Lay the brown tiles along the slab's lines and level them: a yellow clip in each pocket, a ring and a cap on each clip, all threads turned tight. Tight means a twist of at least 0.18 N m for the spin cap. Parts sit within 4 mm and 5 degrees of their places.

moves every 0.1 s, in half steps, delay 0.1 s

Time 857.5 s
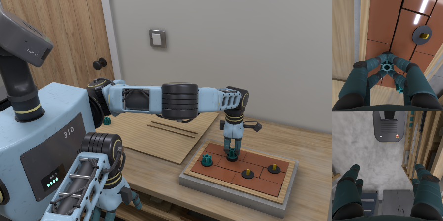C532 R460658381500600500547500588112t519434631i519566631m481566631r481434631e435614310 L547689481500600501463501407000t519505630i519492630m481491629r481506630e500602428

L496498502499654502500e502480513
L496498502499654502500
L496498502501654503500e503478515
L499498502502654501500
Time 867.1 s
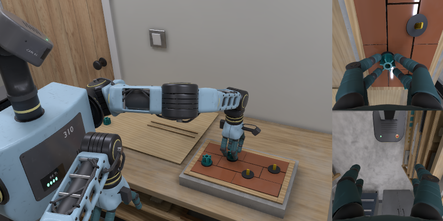C532 R460658381500600500547500588112t519434631i519566631m481566631r481434631e435614310 L547690481499600501460501408024t519520631i519479631m481480631r481520631e501603428

L498498499501346498500
L498498499501346498500e499512495
L497498501501346498500
L497498501501346498500e499512495
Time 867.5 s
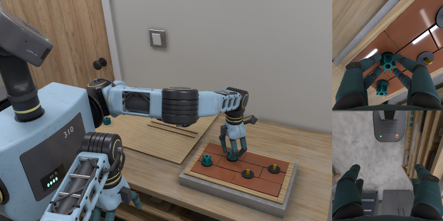C532 R460658381500600500547500588112t519434631i519566631m481566631r481434631e435614310 L547690481499600501546501411024t519520631i519479631m481480631r481520631e500606427

L497500501501346498500
L496500500501362498500e499508497
L497500498501384498500t500498500i500502500m500503500r500499500
L498498499501416498500t500495500i500504500m500505500r500496500
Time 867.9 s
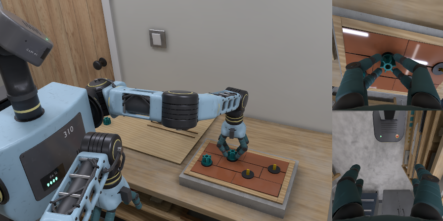C532 R460658381500600500547500588112t519434631i519566631m481566631r481434631e435614310 L547690481499600501595501469024t519520631i519479631m481480631r481520631e500608426

L498498499500446500500i500504500m500505500
L497498501500470500500t500495500i500504500m500505500r500496500
Lt500495500i500504500m500505500r500496500
Lt499495500i500504500m500501500r500496500
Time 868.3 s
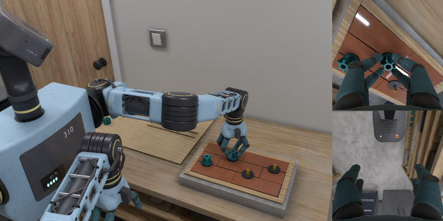C532 R460658381500600500547500588112t519434631i519566631m481566631r481434631e435614310 L547690481499600501598500518016t519515631i519483631m481484631r481516631e500609426

L498498499t499495500i500504500r500496500
Lt500495500i500504500r500496500
Lt500495500i500504500r500501500
Lt500495500i500504500
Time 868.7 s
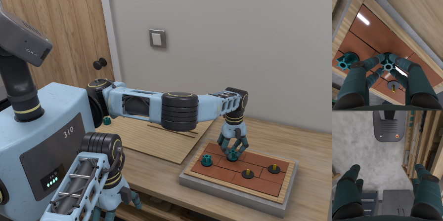C532 R460658381500600500547500588112t519434631i519566631m481566631r481434631e435614310 L547690481499600501598500520007t518510631i519487631m481484632r481513631e500609425

L497498501500528500500i500504500
L497498501500572500500t500499500i500504500e501492503
L497500501500614500500t500496498i500505498m500507497r500495498
L498500499499634502500t500491495i500513494m500515494r500486495
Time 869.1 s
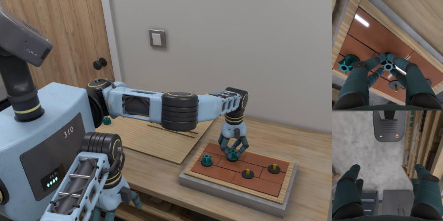C532 R460658381500600500547500588112t519434631i519566631m481566631r481434631e435614310 L547690481499600501600501506000t519506632i519490631m481484632r481515631e500609426

L498500499499640502500t500486492i500520488m500523489r500478490e501488505
L498498499499642502500t500484491i500524486m500525488r500475488
L497498498500644500500r500478488
L496496500500644500500i500523486m500514493r500484491e501488505
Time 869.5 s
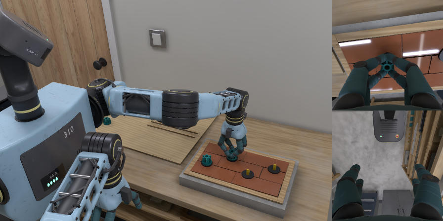C532 R460658381500600500547500588112t519434631i519566631m481566631r481434631e435614310 L547690481499600501575501434000t519504630i519492630m481493628r481507629e500607427

L496496500499642502500
L495498501499642502500r500484492
L495498501499642502500e502486508
L496498500499642502500i500521488m500517491r500482490
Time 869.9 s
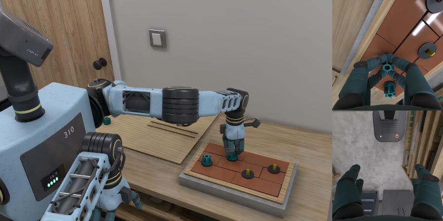C532 R460658381500600500547500588112t519434631i519566631m481566631r481434631e435614310 L547690481500600501502501400000t520502629i519494630m481493628r481507629e501605427

L496498500499642502500e503482511
L495498501499644502500
L495496501499644502500e503484511
L495498501499642502500
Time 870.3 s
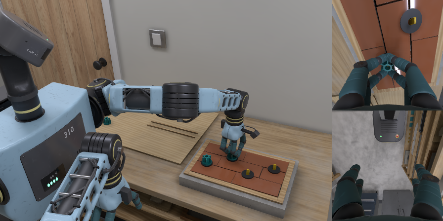C532 R460658381500600500547500588112t519434631i519566631m481566631r481434631e435614310 L547690481500600501428501431000t521502629i519493630m481494628r481507629e501602428

L495498501501642503500e504482514
L496498502501642503500i500522487
L496498502501624503500
L496496502499594502500
